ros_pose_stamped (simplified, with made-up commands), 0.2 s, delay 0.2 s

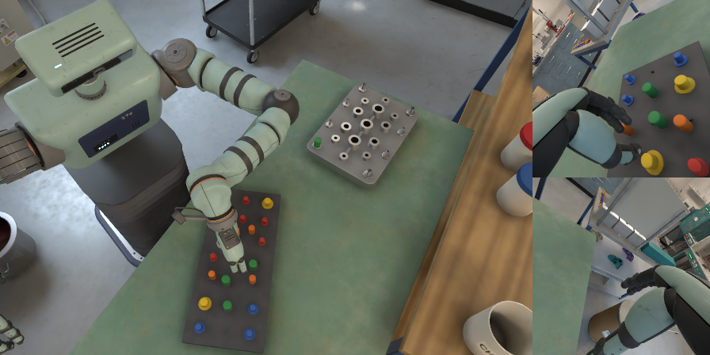R 508 -325 334, 0 0 -100, 98 -21 0, 81, tips 13 -10 103, 18 89 104, 3 90 105. L 600 7 86, -1 1 -100, -98 20 1, 24, tips 13 -21 104, 20 -58 105, 6 -58 105. Base. Camera 845 -125 908, -37 35 -86, 68 74 1
right_pose: {position: {x: 0.5078, y: -0.3254, z: 0.3342}, orientation: {x: 0.778, y: 0.629, z: 0.001, w: 0.000}}
right_gripper: {position: 0.0806}
right_thumb: {thumb_x: 0.0127, thumb_y: -0.0103, thumb_z: 0.1033}
right_index: {index_x: 0.0178, index_y: 0.0890, index_z: 0.1043}
right_middle: {middle_x: 0.0034, middle_y: 0.0896, middle_z: 0.1053}
left_pose: {position: {x: 0.5999, y: 0.0070, z: 0.0862}, orientation: {x: -0.634, y: 0.774, z: 0.005, w: 0.000}}
left_gripper: {position: 0.0241}
left_thumb: {thumb_x: 0.0131, thumb_y: -0.0214, thumb_z: 0.1039}
left_index: {index_x: 0.0204, index_y: -0.0584, index_z: 0.1055}
left_middle: {middle_x: 0.0056, middle_y: -0.0579, middle_z: 0.1049}
base: {forward: 0.0000, left: 0.0000, turn_left: 0.000}

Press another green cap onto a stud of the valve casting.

right_pose: {position: {x: 0.5079, y: -0.3254, z: 0.3340}, orientation: {x: 0.778, y: 0.629, z: 0.001, w: 0.000}}
right_thumb: {thumb_x: 0.0126, thumb_y: -0.0103, thumb_z: 0.1033}
left_pose: {position: {x: 0.6115, y: -0.0284, z: 0.0742}, orientation: {x: -0.606, y: 0.795, z: 0.002, w: -0.001}}
left_gripper: {position: 0.0248}
left_thumb: {thumb_x: 0.0133, thumb_y: -0.0212, thumb_z: 0.1039}
left_index: {index_x: 0.0204, index_y: -0.0592, index_z: 0.1055}
left_middle: {middle_x: 0.0051, middle_y: -0.0584, middle_z: 0.1049}
base: {forward: 0.0001, left: 0.0001, turn_left: 0.000}
